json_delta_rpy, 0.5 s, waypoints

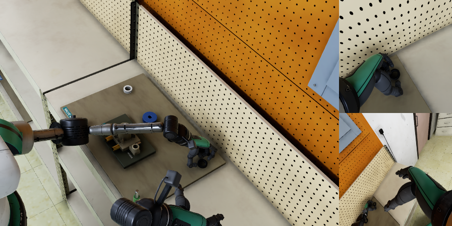R 550 -150 434, 44 70 -56, 70 -66 -28, 96, tips 15 -12 123, 21 106 124, 4 106 125, -13 107 122, -28 104 102. L 717 221 27, 11 -33 -94, -95 -32 0, 29, tips 16 -16 107, 16 -78 107, 6 -43 75, -10 -41 66, -22 -39 59. Base. Camera 321 -584 1261, 20 64 -74, 98 -20 8

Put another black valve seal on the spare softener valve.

{"right": {"position": {"x": -0.1, "y": 0.2, "z": 0.0}}, "left": {"position": {"x": 5.7, "y": 7.8, "z": -6.4}, "rotation": {"roll": -0.2, "pitch": -0.1, "yaw": 0.0}, "thumb": {"thumb_x": 0.1, "thumb_y": 0.2, "thumb_z": 0.0}, "index": {"index_x": -0.2, "index_y": 0.8, "index_z": 0.1}, "middle": {"middle_x": 0.0, "middle_y": 0.0, "middle_z": 0.1}, "ring": {"ring_x": 0.0, "ring_y": -0.1, "ring_z": -0.1}, "little": {"little_x": 0.2, "little_y": 0.0, "little_z": 0.0}}}
